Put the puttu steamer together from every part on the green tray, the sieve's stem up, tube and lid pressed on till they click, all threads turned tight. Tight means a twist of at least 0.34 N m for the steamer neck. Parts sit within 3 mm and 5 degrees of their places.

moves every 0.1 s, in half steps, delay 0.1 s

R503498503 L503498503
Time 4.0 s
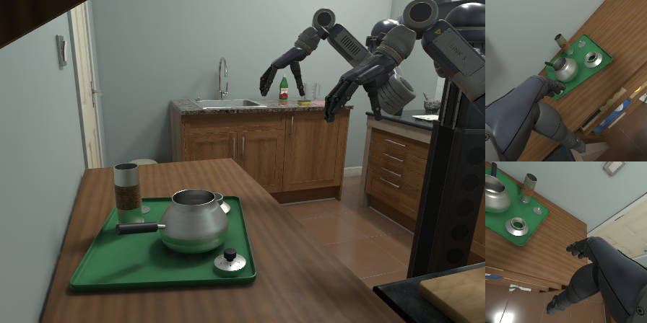C517 R535530532500600500400500492096t515488623i521606624m504606625r487607622l472604602e615529519 L567535456500600500600500509096t515512623i521394624m504394625r487393622l472396602e634534416

R501498503
R498494504499498502500
R492486507499496506500e488502503
R486476511499496511500e476506509
R481466513498494514500e469506510
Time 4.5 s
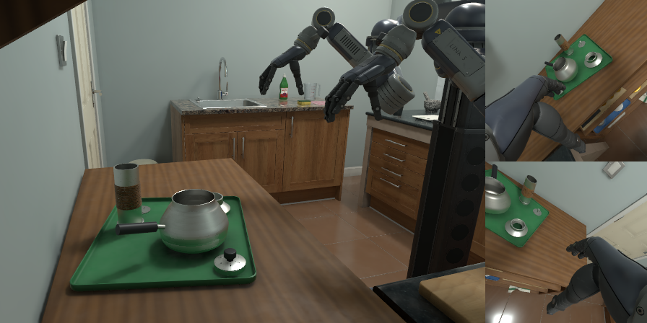C517 R534529533498600500401498490096t515488623i521606624m504606625r487607622l472604602e614529520 L567535457500600500600500509096t515512623i521394624m504394625r487393622l472396602e634534415

R477458516499490517500e464504512
R473450521502488521500e455506517
R471442524504486526500e447508524
R472436527506484529500e443510529
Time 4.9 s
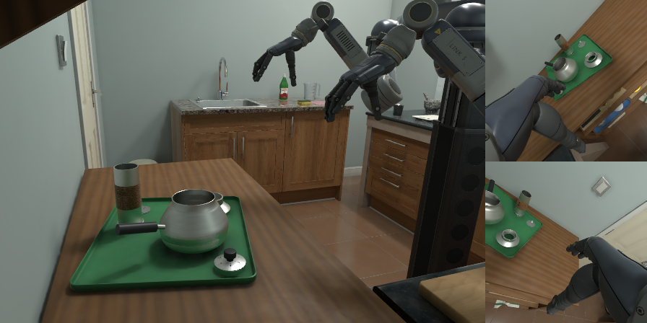C517 R527518536483599500403483482096t515488623i521606624m504606625r487607622l472604602e602531524 L567535457500600500600500509096t515512623i521394624m504394625r487393622l472396602e634534415

R474430528510482531500e438508535
R476428529514480533500e434508543
R480428530521478536500e433510551
R487428529527476537500e431512559
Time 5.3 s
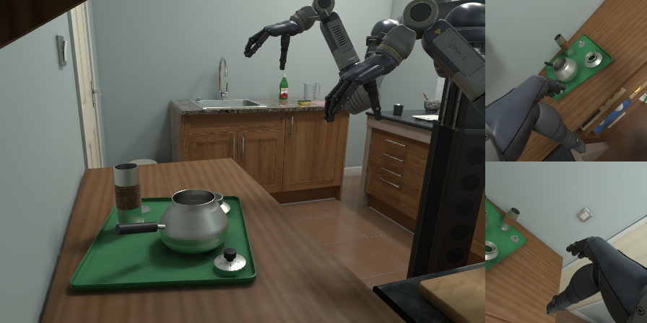C517 R520503542459591505413463466096t515488623i521606624m504606625r487607622l472604602e588532533 L567535457500600500600500509096t515512623i521394624m504394625r487393622l472396602e634534416

R493432525534474537500e432510568 L502498501
R497442521539472535500e435510576
R501454516547470532500e440510583
R506466511552470530500e446510590
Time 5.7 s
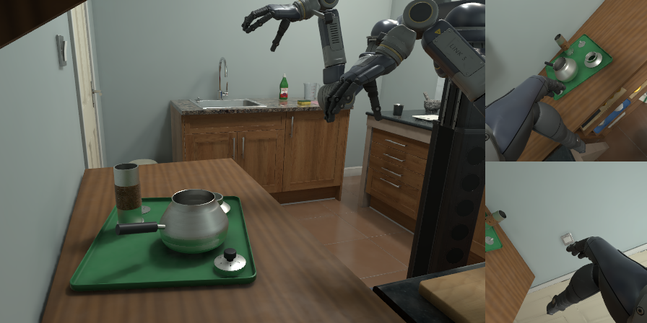C517 R517488547434573517435456438096t515488623i521606624m504606625r487607622l472604602e574534549 L567535456500600500600500509096t515512623i521394624m504394625r487393622l472396602e634534416

R507482508555470525500e451510597
R503498499548470515500e456506601
R492514490531470503500e464500602
R483530488518474490500e473496602
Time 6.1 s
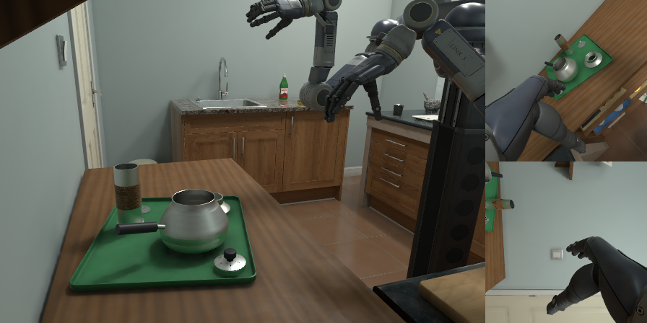C517 R517484548420554525455474414096t515488623i521606624m504606625r487607622l472604602e566535565 L567535456500600500600500509096t515512623i521394624m504394625r487393622l472396602e634534416

R485544493509478480500e479492603
R488554503505480474500e488492604
R492564512503482469500e497492602
R499570522500486462500e505492599
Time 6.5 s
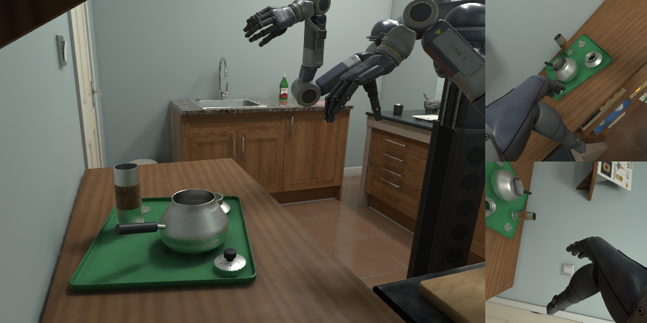C517 R513496546425563517471490405096t515488623i521606624m504606625r487607622l472604602e561533594 L567535456500600500600500509096t515512623i521394624m504394625r487393622l472396602e634534416

R506572531499492460500e513492596
R511572538497496459500e520492591
R517568541493498457500e525490586
R522564543493500457500e527492576
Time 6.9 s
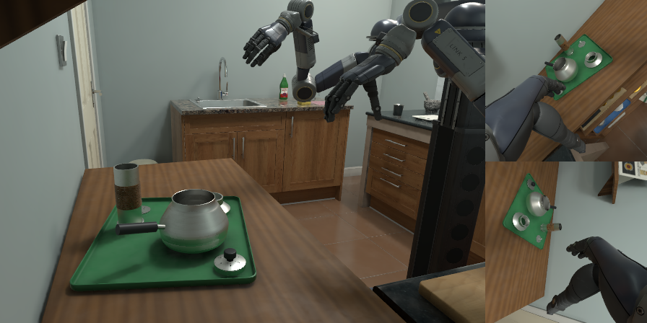C517 R515513553446583513474498403096t515488623i521606624m504606625r487607622l472604602e565531614 L567535457500600500600500509096t515512623i521394624m504394625r487393622l472396602e635534416

R526556545492502459500e528492568
R527548543490504460500e530492560
R526540540490506465500e531492554
R525534536490508469500e529494546
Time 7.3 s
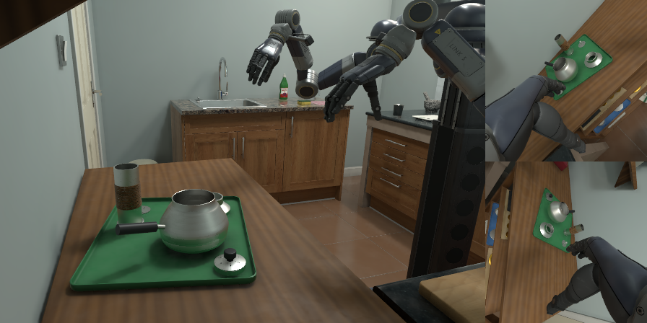C517 R521526562474596508472500404096t515488623i521606624m504606625r487607622l472604602e572530628 L567535457500600500600500509096t515512623i521394624m504394625r487393622l472396602e634534416

R525528531491508472500e526494538
R521520527491506476500e523494530
R517514521493506481500e518494524
R515510516495504487500e514496517
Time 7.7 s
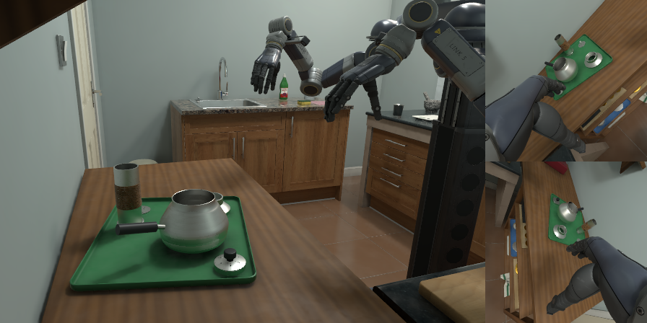C517 R527532568494600502467500406096t515488623i521606624m504606625r487607622l472604602e578529635 L567535457500600500600500509096t515512623i521394624m504394625r487393622l472396602e634534416

R510506511498504490500e508498510
R504502506498502495500e503498503
hold
hold
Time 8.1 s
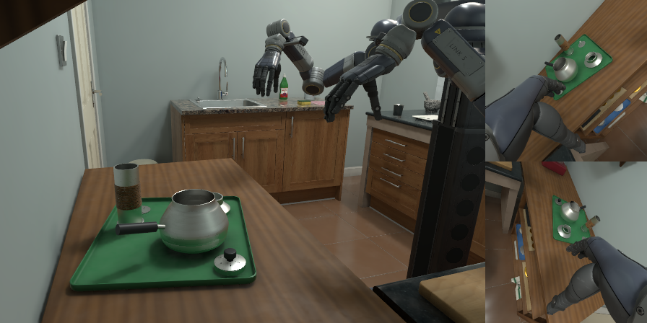C517 R528533570500600500465500407096t515488623i521606624m504606625r487607622l472604602e579529637 L567535457500600500600500509096t515512623i521394624m504394625r487393622l472396602e634534416

hold
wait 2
R506498501
hold
hold
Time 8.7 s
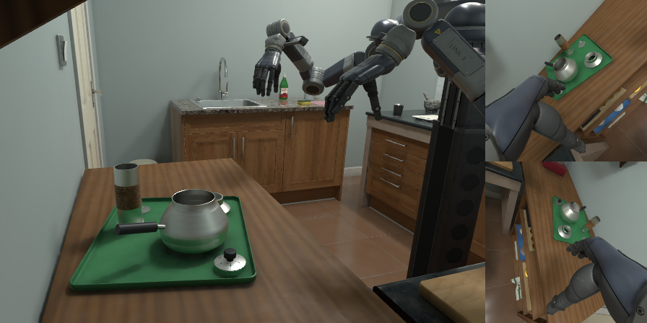C517 R529533570500600500465500406096t515488623i521606624m504606625r487607622l472604602e579529637 L567535457500600500600500509096t515512623i521394624m504394625r487393622l472396602e634534416

hold
B502502502
B510506509
B521513519
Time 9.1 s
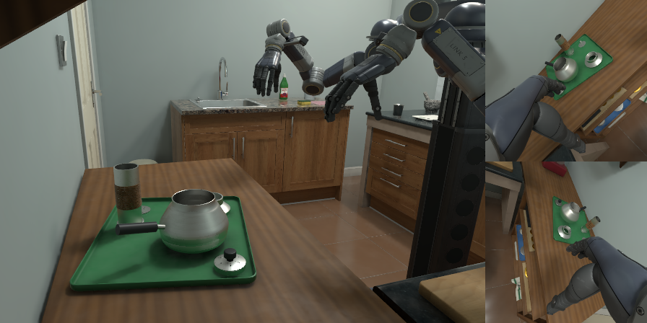C517 R528533568500600500466500406096t515488623i521606624m504606625r487607622l472604602e577529635 L567535455500600500600500510096t515512623i521394624m504394625r487393622l472396602e634534414

B531520529
B538525537
B545530543
B549533547
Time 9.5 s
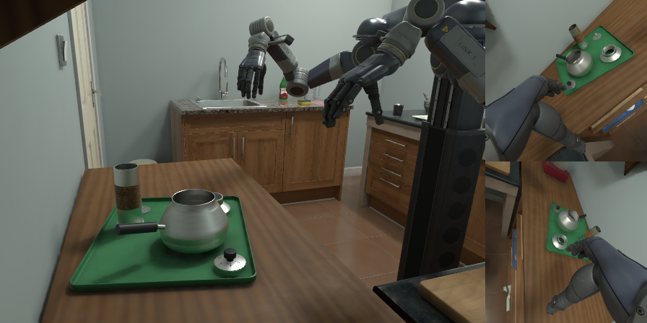C517 R509533542500600500476500403096t515488623i521606624m504606625r487607622l472604602e551529613 L560535434500600500598500520096t515512623i521394624m504394625r487393622l472396602e633534401

B550534549
B549533549
B546531546
B541528540
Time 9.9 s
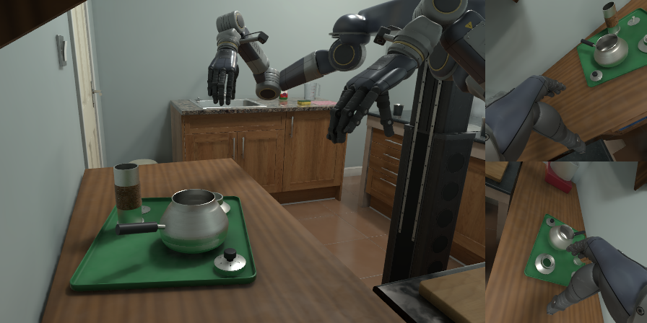C517 R492533507501600500489500401096t515488623i521606624m504606625r487607622l472604602e528529589 L557535407500600500594499533096t515512623i521394624m504394625r487393622l472396602e633534386

B534523533
B526517525
B516510516
hold
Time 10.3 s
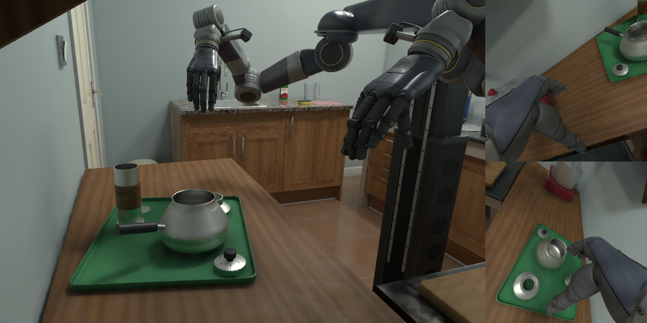C517 R482533480500600501499501400096t515488623i521606624m504606625r487607622l472604602e507529561 L557536386500600501591499542096t515512623i521394624m504394625r487393622l472396602e635534372

hold
hold
hold
hold
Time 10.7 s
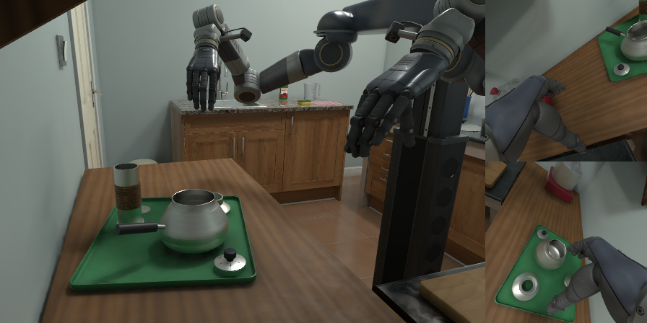C517 R483533482500600500499500400096t515488623i521606624m504606625r487607622l472604602e507529561 L558535388500600500591500542096t515512623i521394624m504394625r487393622l472396602e635534372

hold
hold
hold
hold
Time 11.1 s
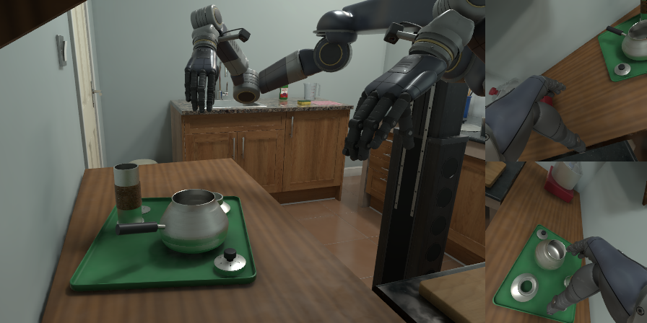C517 R482533481500600500499500400096t515488623i521606624m504606625r487607622l472604602e507529561 L557535387500600500591499542096t515512623i521394624m504394625r487393622l472396602e635534372

hold
R501502501 L501500501
R500512500e499512499 L500512500e499512499
R501526501e499528499 L500528500e499528499
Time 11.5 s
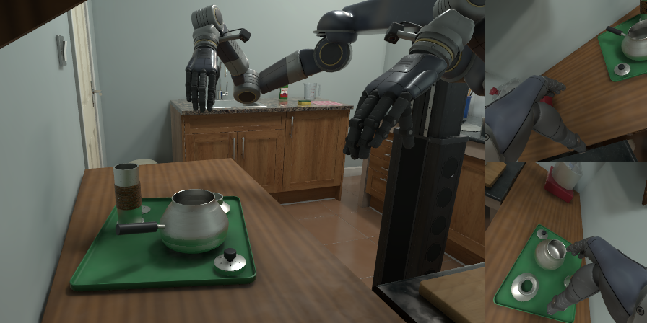C517 R483533481500600500499500400096t515488623i521606624m504606625r487607622l472604602e507529561 L557536387500600500591500542096t515512623i521394624m504394625r487393622l472396602e635534372

R501540501e499540499 L501540501e500542500
R503548500e501546499 L503546503e501548504
R501548501e503546500 L503548503e503548506
R503540503e500540500 L501542501e501542501
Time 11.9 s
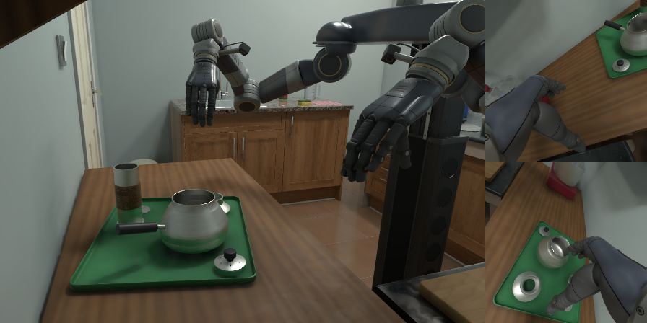C517 R482544481500600500499500400096t515488623i521606624m504606625r487607622l472604602e508539561 L557547388500600500591500542096t515512623i521394624m504394625r487393622l472396602e635545373

R503528503e496532499 L501528501e494530492
Le491512492
hold
hold
